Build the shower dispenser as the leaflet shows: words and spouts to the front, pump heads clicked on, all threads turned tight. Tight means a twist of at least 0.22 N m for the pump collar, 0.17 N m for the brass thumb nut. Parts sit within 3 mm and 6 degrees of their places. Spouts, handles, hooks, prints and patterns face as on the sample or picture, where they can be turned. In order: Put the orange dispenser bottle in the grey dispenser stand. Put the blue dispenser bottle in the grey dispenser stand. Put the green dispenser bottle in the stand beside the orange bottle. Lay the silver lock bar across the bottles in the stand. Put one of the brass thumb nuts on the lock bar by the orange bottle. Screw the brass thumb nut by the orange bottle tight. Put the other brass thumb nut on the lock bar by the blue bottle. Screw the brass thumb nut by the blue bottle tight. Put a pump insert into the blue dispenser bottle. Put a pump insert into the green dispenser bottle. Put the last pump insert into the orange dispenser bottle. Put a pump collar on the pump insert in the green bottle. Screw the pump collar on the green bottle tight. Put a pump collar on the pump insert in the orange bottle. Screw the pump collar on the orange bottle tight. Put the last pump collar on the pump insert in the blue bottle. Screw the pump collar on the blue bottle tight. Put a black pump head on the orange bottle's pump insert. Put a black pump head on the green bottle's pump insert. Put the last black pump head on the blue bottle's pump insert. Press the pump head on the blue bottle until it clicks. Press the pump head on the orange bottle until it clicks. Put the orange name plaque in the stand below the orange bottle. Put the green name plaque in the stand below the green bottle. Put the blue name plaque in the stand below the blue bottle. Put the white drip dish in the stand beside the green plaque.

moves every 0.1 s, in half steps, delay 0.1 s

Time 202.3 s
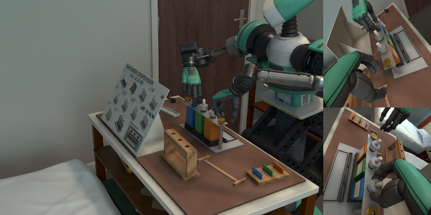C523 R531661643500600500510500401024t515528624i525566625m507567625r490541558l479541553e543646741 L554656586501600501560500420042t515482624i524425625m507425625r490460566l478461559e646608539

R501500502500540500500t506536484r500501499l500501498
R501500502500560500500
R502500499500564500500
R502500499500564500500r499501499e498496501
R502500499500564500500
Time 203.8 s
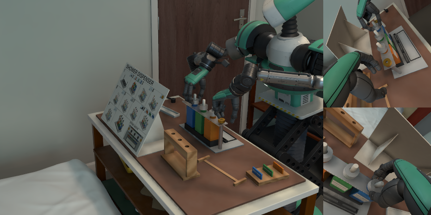C523 R531661643500600499407499464024t516528624i525566625m507567625r490542556l478542551e540648729 L554656586501600500560500420042t515482624i524425625m507425625r490460566l478461559e646608539

R500500500502538499500
hold
hold
hold
R501500497500524500500e475440493
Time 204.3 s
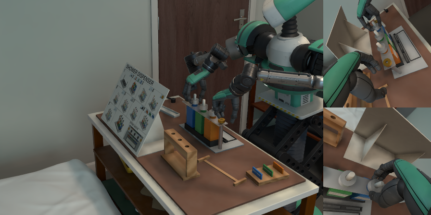C523 R531661643500600500402500480024t516528624i525566625m507567625r490542556l478542551e538646725 L554656586501600500560500420042t515482624i524425625m507425625r490460566l478461559e646608539

R501500497500548500500e456380481
R500500500500558500500e463364470
R500500500499560498500e478378459
R500500500499562498500e490396451
R498500501500558500500e499418450
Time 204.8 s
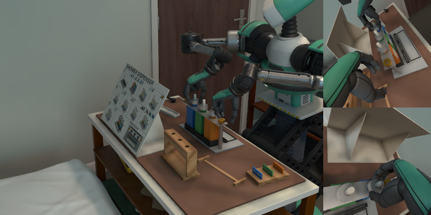C523 R531661643500600500405500531024t516528624i525566625m507567625r490542556l478542551e530615716 L554656586501600500560500420042t515482624i524425625m507425625r490460566l478461559e646608539

R500498500500538500500e501452470
hold
Rt507536484r500501500
hold
Rt506530489i496484495m498484494
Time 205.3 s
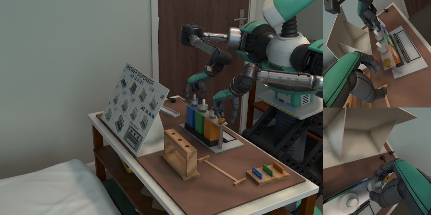C523 R531661643500600500411500546024t515528624i525566625m508567625r490543556l478542551e530609712 L554656586501600500560500420042t515482624i524425625m507425625r490460566l479461559e646608539

Rt502512497i498494498m499494498
Rt499500500i501500500m501500500r500499500
Rt500499500i501501500m501501500
Rt500499500i500502500m501502500
Rt500499500i500502500m500502500
R500500500t500495500i500505500m500505500r500500501l500500501
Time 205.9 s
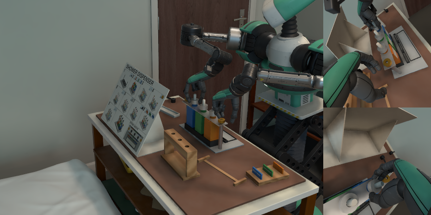C523 R531661643500600500411500546029t514525624i525569625m508570625r490542556l478542551e530609712 L554656586501600500560500420042t515482624i524425625m507425625r490460566l478461559e646608539

Rt501492500i499509500m499508500r500500503l500499503
Rt501494500i498506500m499505500r500499503l501497504
Ri499502500m499501500r500499507l501498505
Ri499499500r500499505l500499503
Rr500499504l500500502
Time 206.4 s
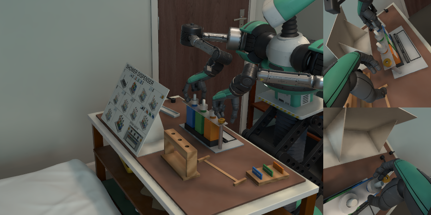C523 R531661643500600500411500546043t515518624i524576625m507576625r490541562l479539556e530609712 L554656586501600500560500420042t515482624i524425625m507425625r490460566l478461559e646608539

R500500500502496499500r500500502l501500502e501482504
R498498501500470500500r500500502l501500502e508452525
R496496501500440500500e511452555
R497496503500424500500r500500501l500500502
R499498503500420500500
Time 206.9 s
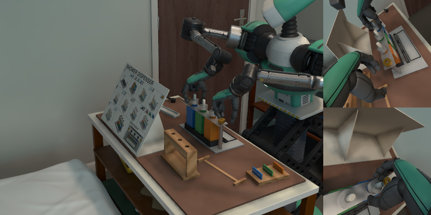C523 R530661643500600501402500518042t515518624i524575625m507576625r490540566l479539558e532602722 L554656585501600501560500420042t515482624i524425625m507425625r490460566l478461559e646607539

R501500502500420500500l500500501
R500498500498420501500
R501498497498420501500
R502498499498422501500
R500500500499422498500
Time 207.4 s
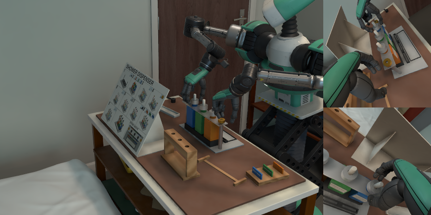C523 R530661643499600501416500446042t515518624i524575625m507576625r490540566l479539560e538607742 L554656586501600501560500420042t515482624i524425625m507425625r490460566l478461559e646608539

R500500500499420498500
R498500501497420499500e522508535
R498500501498420501500
R500498500498422501500
R500500500499422498500
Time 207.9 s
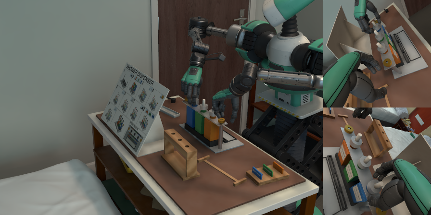C523 R531661643499600501476501403042t515518624i524575625m507575625r490540566l479539560e542609750 L554656586501600500560500420042t515482624i524425625m507425625r490460566l479461559e646607539

R500500500499420498500
R500500500500418500500
R499498503500420500500
R499498503500424500500t500502500i500498500m500497500e476508457
R499500503498450501500t500505500i500495500m500495500
